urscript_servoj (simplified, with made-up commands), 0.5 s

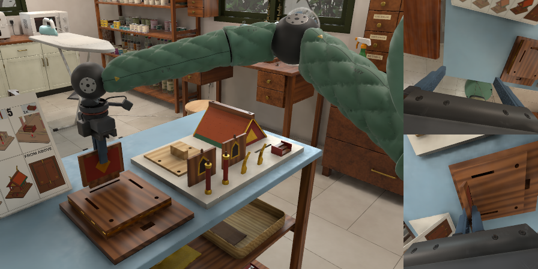R joints 113 21 -113 84 -68 78 -35, 864 -13 127, 0 0 -100, -100 -3 0, 7. L joints 113 54 -94 100 -74 102 -132, 756 326 277, 0 0 -100, 0 -100 0, 110. Torso joints 452. Camera 89 321 548, 68 -61 -41, -67 -74 -1
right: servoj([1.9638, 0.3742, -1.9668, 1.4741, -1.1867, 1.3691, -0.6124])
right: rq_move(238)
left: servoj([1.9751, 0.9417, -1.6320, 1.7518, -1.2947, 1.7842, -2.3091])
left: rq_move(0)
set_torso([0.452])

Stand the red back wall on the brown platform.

right: servoj([1.9618, 0.3702, -1.9836, 1.4796, -1.1858, 1.3494, -0.6101])
right: rq_move(255)
